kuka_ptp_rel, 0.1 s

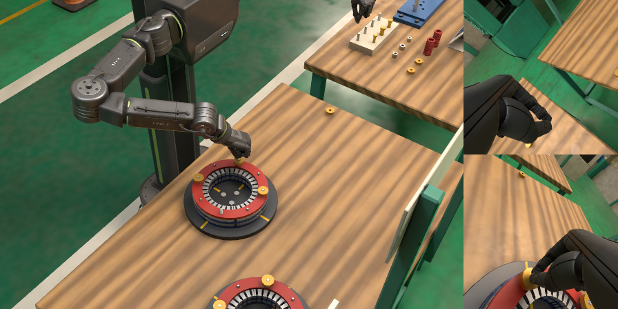R joints 96 83 -107 122 97 -45 -20, 426 -270 97, 0 0 -100, 61 79 0, 0, tips 13 36 105, 14 44 105, 5 37 62, -8 34 55, -18 33 50. L joints 143 88 -126 118 91 -68 14, 452 358 239, 0 0 -100, -95 30 -1, 0, tips 12 -33 103, 16 -41 105, 5 -37 57, -8 -34 51, -18 -34 46. Torso joints 713. Base. Camera 1041 -1088 1172, -42 54 -72, 79 61 -1

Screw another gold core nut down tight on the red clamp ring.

R: PTP_REL {A1 -0.19, A2 0.21, A3 -0.06, A4 -0.01, A5 -0.04, A6 0.50, A7 -1.02}
R: GRIP(4.2)
R: SET_thumb({thumb_x -0.9, thumb_y -14.4, thumb_z 1.6})
R: SET_index({index_x -1.5, index_y 14.1, index_z 1.5})
R: SET_middle({middle_x 0.0, middle_y -1.0, middle_z 0.9})
